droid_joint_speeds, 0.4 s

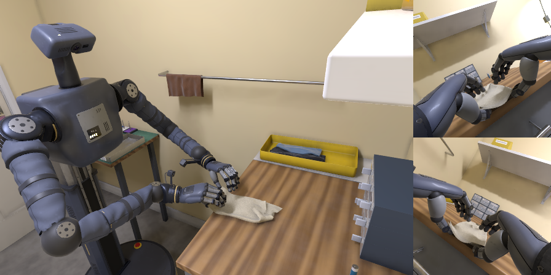R joints 50 24 -91 100 -36 -60 106, 570 40 169, 64 32 -70, 71 11 69, 43, tips 15 19 124, 21 75 125, 4 78 125, -13 75 122, -27 78 109. L joints 14 37 -36 103 11 -11 36, 579 110 168, 55 -45 -70, -67 26 -69, 41, tips 15 -20 124, 21 -76 125, 4 -78 125, -12 -75 122, -27 -77 109. Torso joints 756. Base. Camera 860 -591 768, -40 81 -44, 91 40 -8

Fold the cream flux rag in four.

[-0.01, 0.01, 0.00, 0.01, 0.01, -0.01, -0.01, 0.66, 0.000, 0.009, 0.000, 0.000, -0.012, 0.000, 0.000, -0.013, 0.000, 0.000, -0.010, 0.000, 0.000, -0.011, 0.000, -0.03, 0.01, 0.01, 0.01, -0.01, 0.01, -0.01, 0.70, -0.001, -0.008, 0.000, 0.000, 0.010, -0.001, -0.001, 0.009, 0.001, 0.000, 0.013, 0.000, 0.000, 0.011, 0.000, 0.000, 0.000, 0.000, 0.000]
